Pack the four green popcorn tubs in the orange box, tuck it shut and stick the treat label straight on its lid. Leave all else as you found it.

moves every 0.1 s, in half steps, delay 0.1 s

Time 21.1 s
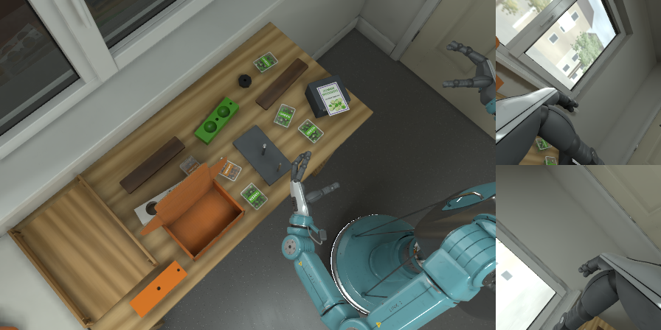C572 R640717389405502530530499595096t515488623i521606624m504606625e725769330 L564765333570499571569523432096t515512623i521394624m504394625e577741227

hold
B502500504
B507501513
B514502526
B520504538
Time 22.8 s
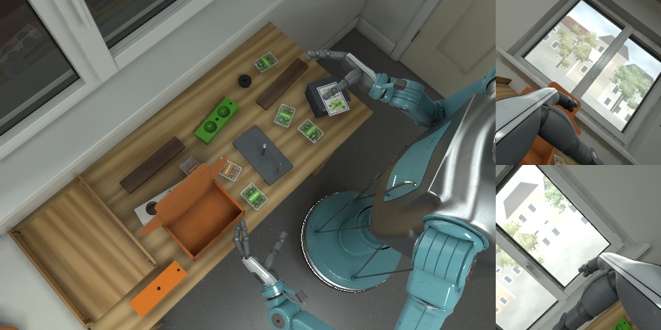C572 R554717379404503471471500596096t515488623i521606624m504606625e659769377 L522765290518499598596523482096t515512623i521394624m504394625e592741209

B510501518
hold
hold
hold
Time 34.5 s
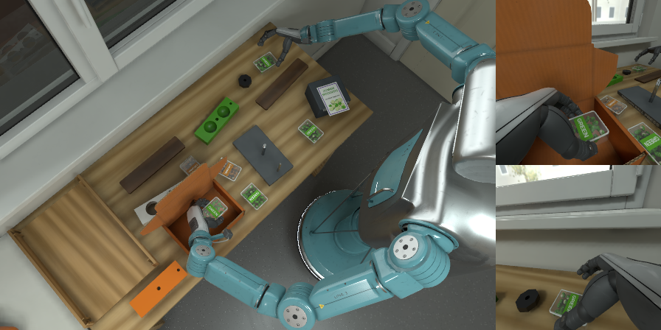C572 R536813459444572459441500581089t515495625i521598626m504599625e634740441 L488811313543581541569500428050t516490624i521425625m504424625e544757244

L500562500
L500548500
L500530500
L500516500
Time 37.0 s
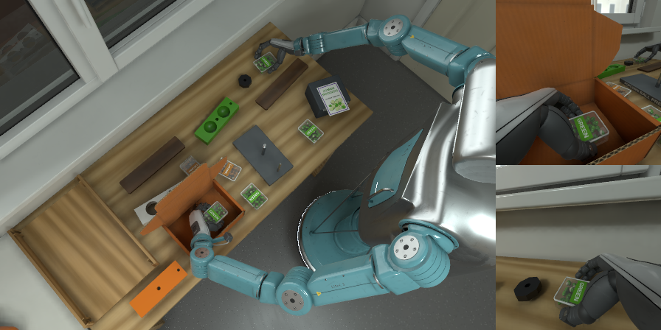C572 R532825456444572459441500581058t515511624i521585626m504583625e624748432 L487825313542581541569500428052t515491624i521424626m504424625e544761253

Rt500504500i500496500m500495500 Lt500501500i500498500m500498500
Rt500499500m500499500 Lt500502500i500498500m500497500
Ri500496500 Lt500505500i500493500m500493500
Ri500495500m500501500 Lt500504500i500491500m500492500
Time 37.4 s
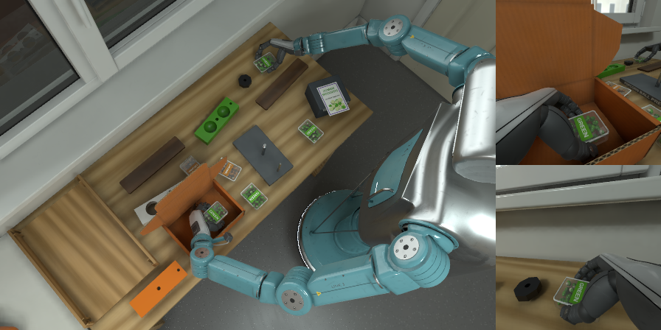C572 R531825456444572459441500581054t515512624i521581626m504580626e624748432 L488825313543581541569500428056t516493624i521422626m504421625e544761253

Lt500501500
Rt500503500i500499500m500499500 Lt500498500
Rt500508499i500497499m500497499
Rt501513499i500494499m500495499 Lt500498500
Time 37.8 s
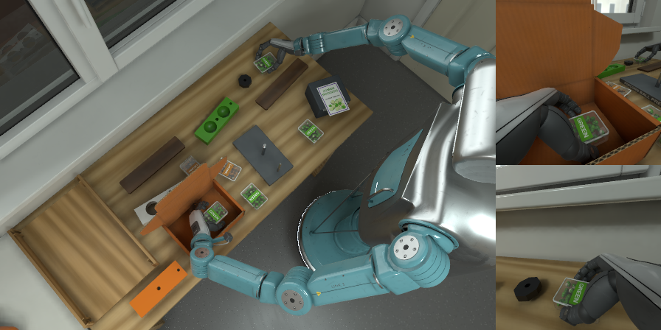C572 R532825456444572459441500581053t515511624i521579626m504580626e624748432 L488825313543581541569500428066t516494624i521414626m504414625e544761253

Rt501513499i500492499
R500494500i500491499m500495499 L500498500
R500486500500498500500
R499464501
R502442496500498500500 L500498500
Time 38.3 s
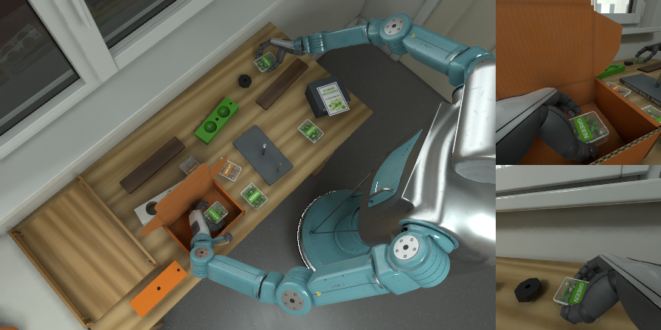C572 R532824456444572459440500580051t515513624i521579625m504579625e625747433 L488824314542581541569500428065t516493624i521413626m504414625e544761253

R511428476500490500500 L500490500
R519430450500482500500 L501482499
R530452424499478499500 L503464497
R538470405499478499500 L503442497
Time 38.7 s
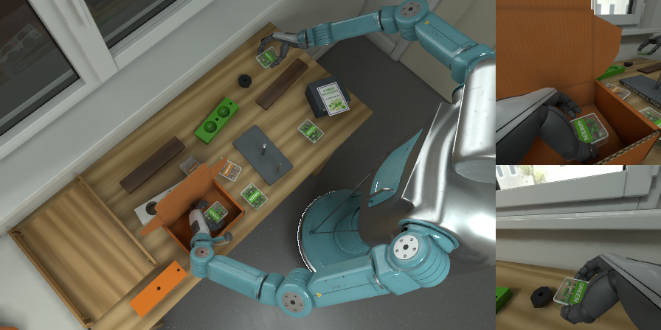C572 R533811451447572455435499576051t515513624i521578625m504579625e635739441 L488823314543581541569500428065t516493624i521413626m504414625e545761252

R539470400499476501500 L504420499504494499500e504476439
R538460403499476501500 L511408503509486495500
R537452404500476500500 L528406513512480492500
R535450405500476500500 L543410523513474491500
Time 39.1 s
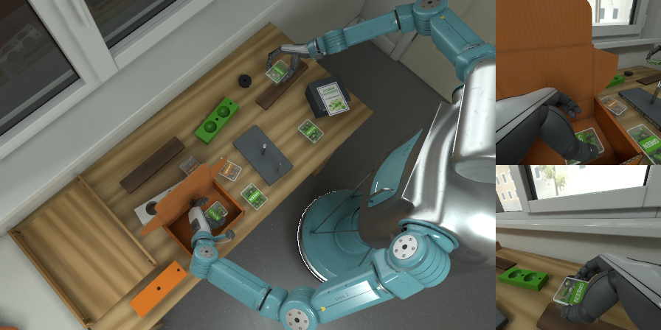C572 R542803431455572447424500565051t515513624i521578625m504579625e647738444 L489807314541579545573501431065t516493624i521413626m504414625e546756240

R535450408497478500500 L548410526515472489500
R532452414497478500500e515472511 L547408525517474489500
R526464433500482500500e507476507 L543406523517474489500
R518478454500488500500 L540412523515474489500
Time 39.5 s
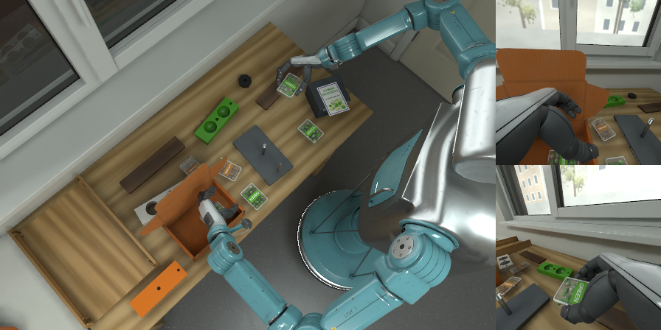C572 R549792412464572441415500552051t515513624i521578625m504579625e653734447 L498788319536572559585502447065t516493624i521413626m504414625e551750225

R510488478 L532430517512480492500
R503496492 L522454512507488493500
L510478508504494496500
hold
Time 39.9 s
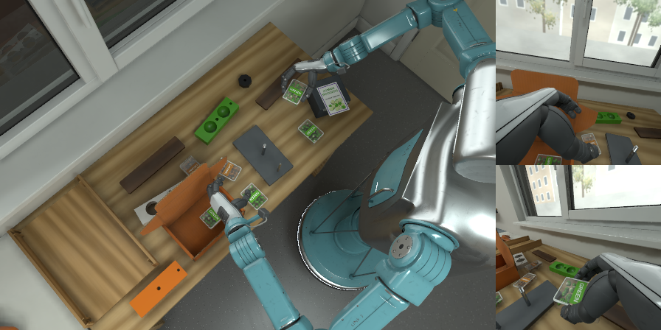C572 R552789406467572439412499547051t515513624i521578625m504579625e654732447 L504773323530565570592501460065t516493624i521413626m504414625e552743219

L500500500
hold
hold
B500505498
B500513494
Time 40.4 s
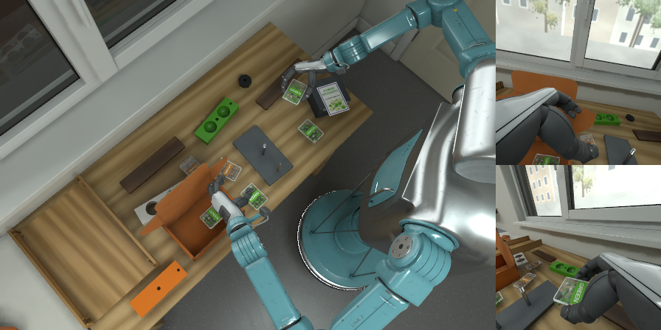C572 R552789405467572439412500547051t515513624i521578625m504579625e654732447 L505772323530564571592500461065t516493624i521413626m504414625e553743218

B500523490
B500532487
B501540484
B501547481
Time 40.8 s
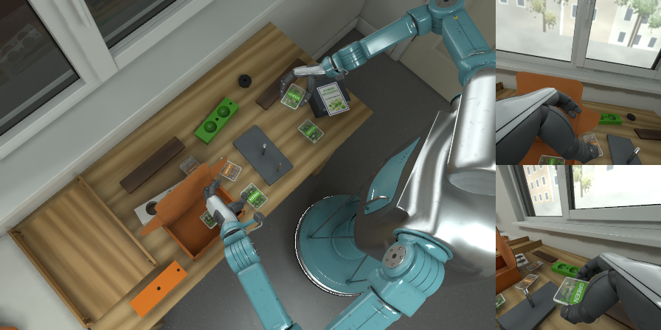C572 R550789400465572440413500550051t515513624i521578625m504579625e653732439 L501772319532564570591500458065t516493624i521413626m504414625e546743213

B501554478
B502559475
B502563473
B502566473
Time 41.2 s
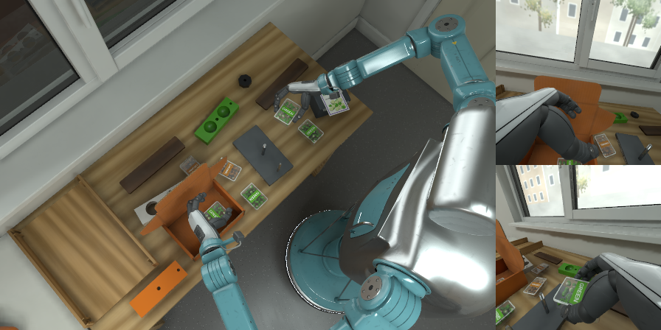C572 R544789386461572442417499555051t515513624i521578625m504579625e649732418 L489772308536564567588500452065t516493624i521413626m504414625e527743200

B502568472
B502568472
B502567472
B502564473
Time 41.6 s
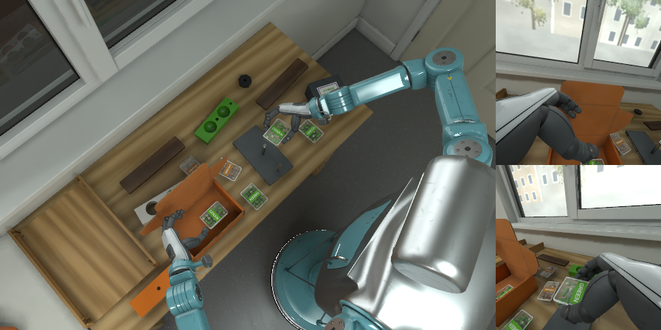C572 R535789368456572446422499562051t515513624i521578625m504579625e643732391 L474772295542564564583500445065t516493624i521413626m504414625e502743184

B502561474
B502556476
B501550479
B501544482
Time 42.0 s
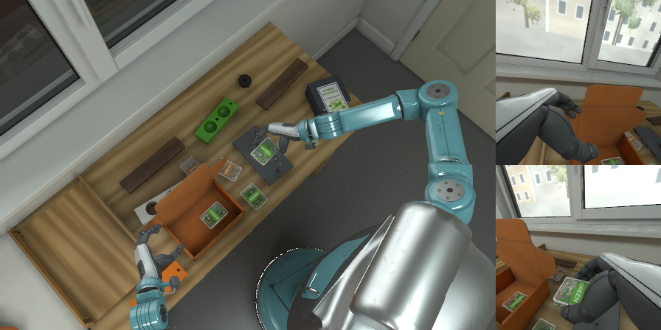C572 R526789353452572450427499568051t515513624i521578625m504579625e635732367 L459772285547564561579500438065t516493624i521413626m504414625e478743172

B501536485
B500527489
B500518493
B500509496
